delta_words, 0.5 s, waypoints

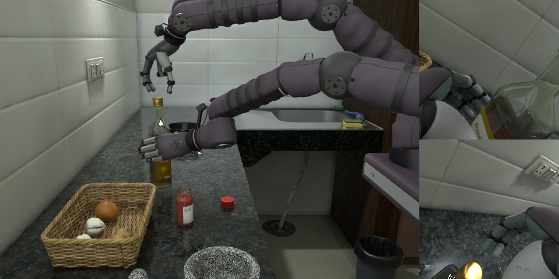R -150 146 1080, 2 100 0, -77 2 63, 64, tips 15 3 139, 24 82 140, 6 82 140, -9 32 70, -22 32 62. L -156 325 1075, -42 39 82, 89 -1 46, 88, tips 15 10 139, 21 -93 141, 4 -93 140, -12 -93 136, -28 -92 121. Camera 467, 0 27 96, 100 0 0

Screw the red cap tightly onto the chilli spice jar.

R right 67 down 43 near 60 tipnear 3 ccw 23 tipright 7 open 1t500500500i500500500m500500500r500500500l500500499 L right 40 up 7 near 138 tipnear 2 ccw 1 tipright 2 close 1t501499500i500500500m500500500r500499500l501496500
